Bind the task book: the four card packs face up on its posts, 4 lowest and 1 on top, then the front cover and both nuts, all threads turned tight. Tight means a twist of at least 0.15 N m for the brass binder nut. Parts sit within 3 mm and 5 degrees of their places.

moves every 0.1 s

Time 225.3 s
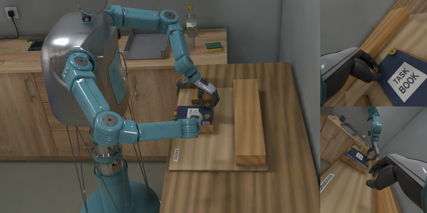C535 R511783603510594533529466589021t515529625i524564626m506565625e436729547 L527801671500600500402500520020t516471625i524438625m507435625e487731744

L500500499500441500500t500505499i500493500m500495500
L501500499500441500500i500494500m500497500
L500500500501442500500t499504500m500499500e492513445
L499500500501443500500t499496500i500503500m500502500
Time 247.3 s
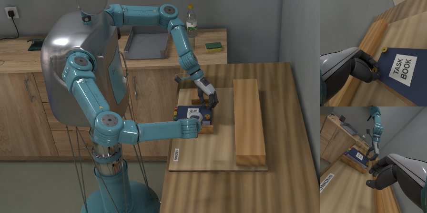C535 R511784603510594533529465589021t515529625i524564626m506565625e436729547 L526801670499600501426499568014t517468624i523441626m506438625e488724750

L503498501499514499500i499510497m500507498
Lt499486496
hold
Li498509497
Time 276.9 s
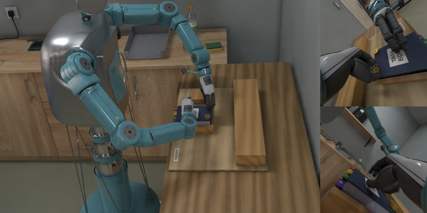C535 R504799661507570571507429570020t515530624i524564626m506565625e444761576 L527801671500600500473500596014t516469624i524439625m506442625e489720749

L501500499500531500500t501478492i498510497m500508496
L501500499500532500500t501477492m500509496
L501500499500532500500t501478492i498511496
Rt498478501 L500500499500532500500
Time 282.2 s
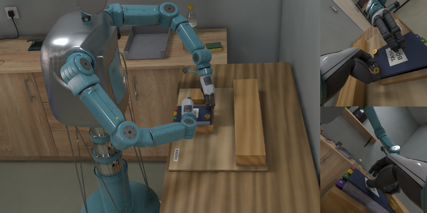C535 R504799661507570571507429570019t515531624i524564626m506565625e444761576 L527801670501600500475500597020t513472625i525436625m506438625e489719748

L500501500499477501500t502498500i499505500m501504501e503480496
L500501500499478501500t501497500i499506500m500505500e499501504
L500500500500479500500i500501500m500506500
L501500500500486500500t501492498i499503499m500504498e497514507
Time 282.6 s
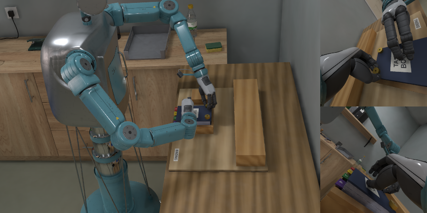C535 R504799661507570571507429570020t515530624i524564626m506565625e444761576 L526801670500600500442500582018t515472625i524439626m506439626e489717749

Lt502482495i499508498m499509496
Lt503473490i498512495m499513492
Lt502477492i498510496m499512494
Lt501482494i498507497m499510495
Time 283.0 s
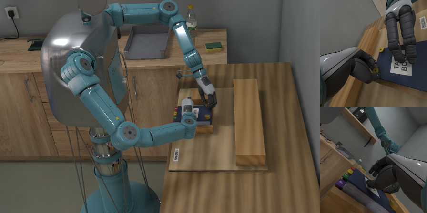C535 R504799661507570571507429570020t515530624i524564626m506565625e444761576 L526801670500600500438500579014t515469624i524441625m507440625e489719750

L502500501500501500500
L502500501500505500500
L502500500500511500500t501481494i499508497
L502500500500516500500t501479493i499510497m500511495
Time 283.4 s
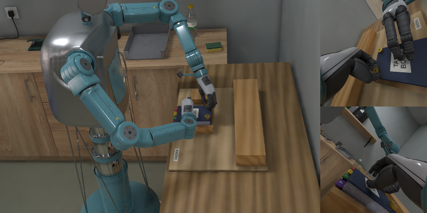C535 R504799661507570571507429570020t515530624i524564626m506565625e444761576 L526801670500600500447500585014t516469624i524441625m506440625e489717749

L502500500500520500500t501476491i498511496m500512494
L503500500500522500500t501475491m500513494e498514501
L503500500500526500500i498511496
L503500500500530500500
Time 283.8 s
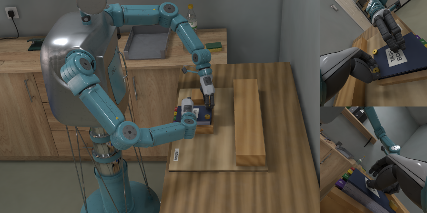C535 R504799661507570571507429570020t515530624i524564626m506565625e444761576 L527801670500600500478499598014t516469624i524441625m506440625e489721749

L502500500499532499500
L502500500499532500500
L502500499500532500500
L502500499500530500500t499476491
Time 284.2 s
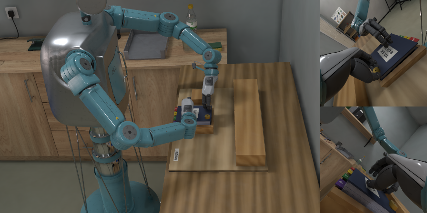C535 R504799661507570571507429570020t515530624i524564626m506565625e444761576 L527801670500600500523500597014t516469624i525441625m506440625e488730742

L502500499499519500500
hold
hold
L502500499500499500500t499477491
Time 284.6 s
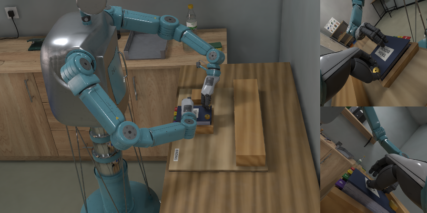C535 R504799661507570571507429570020t515530624i524564626m506565625e444761576 L527801670500600500534501594014t516469624i525441625m506440626e488732736

L502500499500495500500t499489496i499505498m500506497
Rt499479502 L501500499500489499500t501500500i500499500m500500501
L502500500501475499500t500501500m500499500e500490526
L502500500500463500500t501501500i500498500m500498500
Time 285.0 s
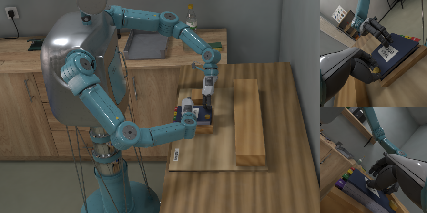C535 R504799661507570571507429570020t515530624i524564626m506565625e444761576 L527801670501600501509499600017t516471624i525439625m507439626e488730742

L500500500499464500500t500502500i500498500m500498499e502475524
L500500500499470500500t500503500i500497500m500496500
L501500499500474501500t500507500i500492500m500492500
L500500499499475501500t500504500i499493500
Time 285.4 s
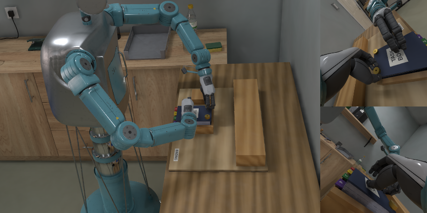C535 R504799661507570571507429570020t515530624i524564626m506565625e444761576 L527801670501600501471499596024t516474624i525435625m507435626e489719748

L499500500499477501500e504477494
L499501500500478501500e500496502
L500501499500479500500
L502500500499486500500
